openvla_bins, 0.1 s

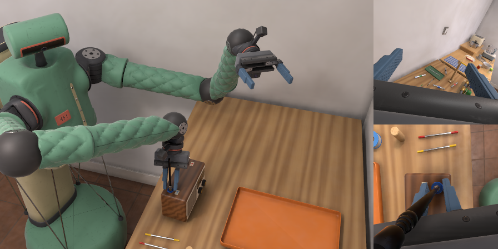R -55 205 1375, -6 97 24, -99 -10 12, 25. L 234 -121 1150, 31 65 -69, -95 15 -29, 110. Base. Camera 1171, 0 -77 -63

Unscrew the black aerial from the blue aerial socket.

128 128 128 128 128 128 0 128 128 128 128 128 128 255 128 128 128
